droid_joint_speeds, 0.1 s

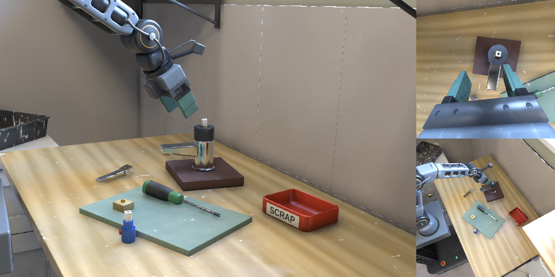R joints -13 15 107 -3 26 4, 568 113 1020, 53 10 -85, 19 -98 0, 64. Torso joints 468. Camera 154 -977 1244, 39 89 -25, 92 -40 2

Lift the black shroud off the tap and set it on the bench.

[0.17, 0.22, -0.25, 0.12, -0.10, -0.15, 0.32, 0.000]
